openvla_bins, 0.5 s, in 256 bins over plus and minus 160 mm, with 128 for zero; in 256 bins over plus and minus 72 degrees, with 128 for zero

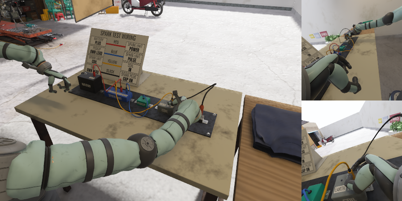R 96 3 895, -66 2 75, 71 -31 64, 3, tips 15 28 89, 16 50 92, 6 38 53. L -403 -33 831, 12 99 8, -97 14 -21, 16, tips 14 -19 91, 14 -60 92, 5 -37 62. Base. Camera 572, 1 -82 -57

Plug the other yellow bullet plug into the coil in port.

141 126 96 128 128 128 57 127 121 129 127 137 128 128 128 134 128 128 128 128 128 128 53 128 128 128 128 128 128 128 128 128 128 128 128
